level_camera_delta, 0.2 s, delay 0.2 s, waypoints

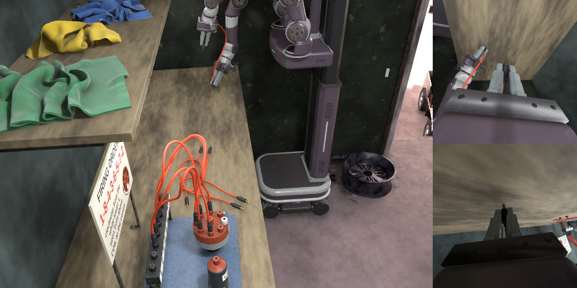R -70 973 1944, -47 73 -50, 70 -3 -71, 13. L -104 688 1833, -25 95 19, -97 -24 -8, 14. Base. Camera 1831, -3 58 81, 100 6 0

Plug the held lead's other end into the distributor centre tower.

R505457502500500500487 L526512480494483510486 B500500500
